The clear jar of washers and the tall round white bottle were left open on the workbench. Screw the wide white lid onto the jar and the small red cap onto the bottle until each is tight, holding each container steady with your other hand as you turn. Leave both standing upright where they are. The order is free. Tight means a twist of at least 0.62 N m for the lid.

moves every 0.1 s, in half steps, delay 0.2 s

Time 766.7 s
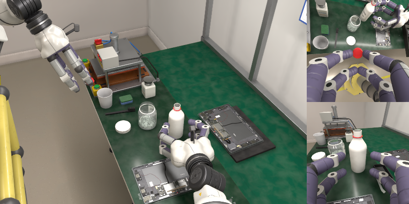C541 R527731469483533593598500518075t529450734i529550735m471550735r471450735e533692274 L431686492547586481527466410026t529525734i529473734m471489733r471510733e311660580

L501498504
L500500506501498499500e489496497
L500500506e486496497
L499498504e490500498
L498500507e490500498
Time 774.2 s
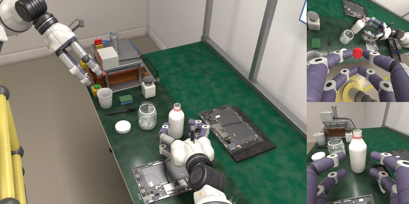C541 R527731469483533593598500518075t529450734i529550735m471550735r471450735e533692274 L442685499564570467514448416026t529525734i529473734m471489733r471510733e300684580

hold
R500500503 L509500497501500501500
R498502507e501500504 L517500495506500503500e559510518
R498504513e501502510 L534500492510498507500e604512527
R497502517503500500500e503504517 L545498486513498510500e640506526
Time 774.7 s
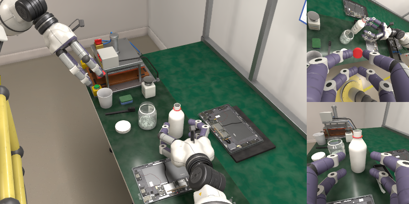C541 R527731470483532593598500518075t529450734i529550735m471550735r471450735e533692274 L442684499563570467515448416026t529525734i529473734m471489733r471510733e303685581

R498502518 L557500484515498513500e658490525
R497506517503500500500 L561500482515498513500e655474513
R496500518e501506510 L568496481517498514500e648452500
R497504520503502500500 L572500480518496516500e647448491
R494504523504502501500 L578500480520496517500e653452482
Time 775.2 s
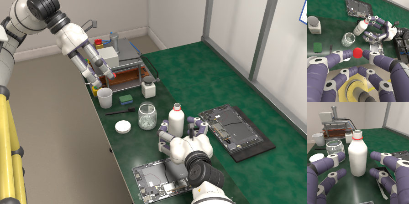C541 R527731474482531593598500519075t529450734i529550735m471550735r471450735e533694278 L454685496557579476520459411026t529525734i529473734m471489733r471510733e336684586

R495502521 L579498478517498517500
R496502518 L579498478515498519500
R498504516503500500500 L578502480515500519500e618446458
R498502513t500501500i500497499m500497499r500503499 L578502480514500517500e588426456
R498502507t500506499i500490498m500490498r500510498 L581498480511500517500e573412451
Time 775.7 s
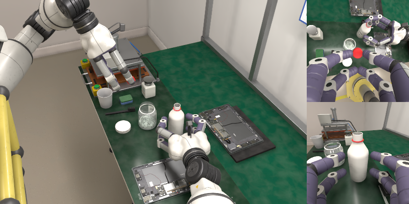C541 R525732480482529594598500518075t529450734i529550735m471550735r471450735e534696283 L473685492542590489527476407026t529525734i529473734m471489733r471510733e375671580

R499498504t500504500i500495500m500495500r500505500 L581500483510500519500e566410447
R499500501500502500500t500504501i500496501m500496501r500504501 L579500481508500517500e562412443
R500500500t500503501i500497501m500497501r500503501 L579500481507500516500e560420439
Rt500504500i500496500m500496500r500504500 L581500483505500517500e566432433
Rt500505500i500495500m500495500r500505500 L581506483503500517500e567442429
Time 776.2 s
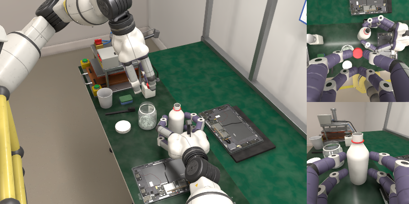C541 R525733482482528594598500518064t529454734i529544734m471544734r471456734e534698285 L493686487523597498529491405026t529525734i529473734m471489733r471510733e397650565

Rt500501500i500501500m500501500r500501500 L578512483503500517500e569460430
Rt500510497i500485496m500485496r500515496 L571516484501500513500e563474436
Rt500521493i500469490m500469490r500531490 L558522485500502508500e546480450
Rt500530489i500456483m500456483r500543483 L540526492500500506500e526484466
Ri500458484m500458484r500541484 L521522496500500500500e510492487
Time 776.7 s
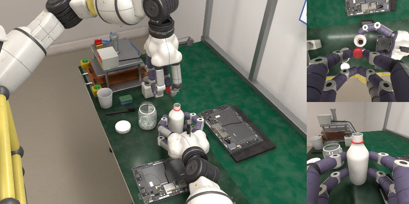C541 R525732482483528594598500518057t529458734i529541734m471542734r471460734e534697285 L512688482503600500530499404026t529525734i529473734m471489733r471510733e416636546

Rt500527491 L509516497
hold
L500504500
hold
hold
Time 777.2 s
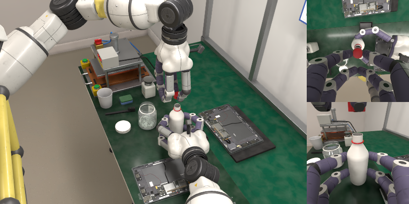C541 R525733482483528594598500518051t529461733i529539734m471539734r471462733e534697285 L518692481499600500529500404026t529525734i529473734m471489733r471510733e420635541

L500500500
hold
L500504500
L501512499
L501522499
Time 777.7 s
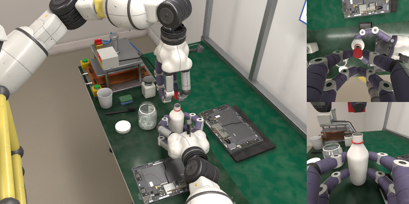C541 R525733482483528594598500518051t529461733i529539734m471539734r471462733e534697285 L518693481500600500529500404026t529525734i529473734m471489733r471510733e419635541

L503528500
L501530501
L500530500
L499526499
L500522500
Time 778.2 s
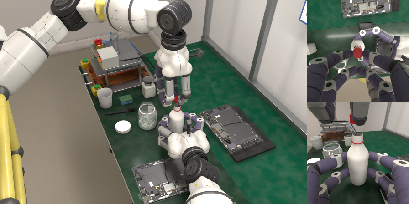C541 R525733482483528594598500518051t529461733i529539734m471539734r471462733e534697285 L518698481500600500529500404026t529525734i529473734m471489733r471510733e420637543

L500516500
L500512500
L500508500
L500506500
hold
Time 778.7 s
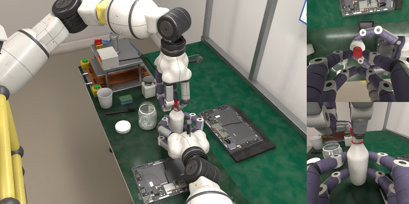C541 R525733482483528594598500518051t529461733i529539734m471539734r471462733e534697285 L518703481500600500529500404026t529525734i529473734m471489733r471510733e420640544

hold
hold
L500506500t500489496i500517494m500514494r500486494
L500510500t500480492i500529488m500526487r500474487
L501510501t500471487i500541480m500538478r500462478
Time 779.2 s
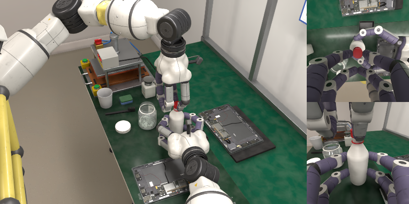C541 R525733482483528594598500518051t529461733i529539734m471539734r471462733e534697285 L518704481500600500529500404026t529525734i529473734m471489733r471510733e420641544

L501506501500502500500i500541480
L500502503500510500500t500471487i500542480r500462478
L499502504500522500500e499500501
L498502510500544500500
L498502516500566500500
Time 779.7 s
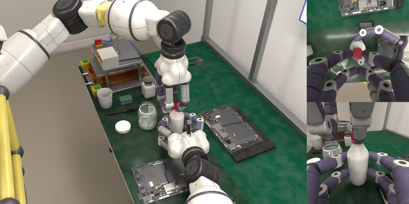C541 R525733482483528594598500518051t530462733i529539734m471539734r471462733e534697285 L518706481500600500526500404024t529524734i529474734m471491733r471509733e420642545

L503502520501582501500e501518507
L507502521501590501500e504518504
L510502519501594501500e508522503
L512504519499596501500e510522502
L517502514500594500500e511516497
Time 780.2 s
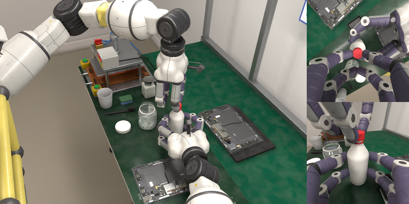C541 R525732482483528595598500518051t530462733i529539734m471539734r471462733e534697285 L518706485500600500466500406024t529524734i529474734m471490733r471509733e420645547

L520502512501594501500
L521502507503594500500
L524504505501592499500e519518490
L523504500501594499500e519512488
L523502497501594499500e519506485
